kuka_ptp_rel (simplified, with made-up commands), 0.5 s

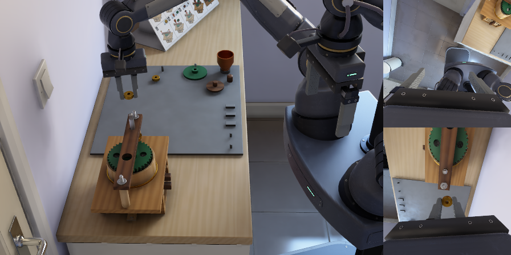R joints 23 41 37 70 -44 82 -67, 561 -281 233, 0 0 -100, 100 -10 0, 25. L joints -23 -11 7 88 -17 112 24, 268 219 493, 0 0 -100, 0 -100 0, 110. Torso joints 584. Base. Camera 653 864 1070, -17 -74 -65, -97 25 -4

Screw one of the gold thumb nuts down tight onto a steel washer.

R: PTP_REL {A1 -12.32, A2 7.79, A3 5.49, A4 -10.49, A5 -5.07, A6 9.23, A7 -19.57}
R: GRIP(0.0)
L: PTP_REL {A1 0.01, A2 -0.10, A3 -0.04, A4 0.25, A5 0.01, A6 -0.16, A7 -0.01}
SET_torso({t1 1.0})
